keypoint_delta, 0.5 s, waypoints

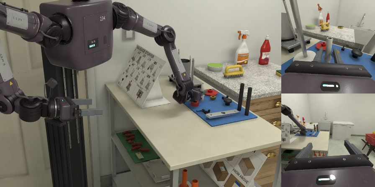R -162 486 1038, 90 14 40, 42 -12 -90, 110. L 362 749 1816, 69 13 71, 72 0 -70, 34. Base. Camera 821, 0 39 92, 100 0 0

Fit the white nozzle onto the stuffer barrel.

R499500500 L501502503485500516520500482 B500500500
